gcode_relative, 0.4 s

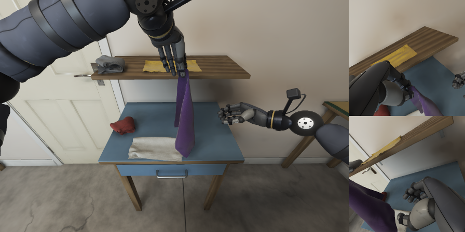R 527 -183 1017, -1 93 -38, 100 0 -1, 32, tips 15 23 124, 21 70 126, 4 71 125, -12 71 121, -27 73 109. L 527 -26 1191, 11 -27 -96, -99 7 -14, 0, tips 14 -38 125, 21 -51 126, 4 -47 125, -13 -47 122, -27 -49 109. Base. Head 0 38. Camera 137 0 1329, 79 0 -62, 0 -100 0

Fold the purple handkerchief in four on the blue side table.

T1 G91 G1 X0.0 Y0.0 Z0.0 A0.0 B0.0 C0.0 S32.7
T2 G91 G1 X-0.4 Y0.0 Z-0.2 A0.0 B0.0 C-5.5 S0.0
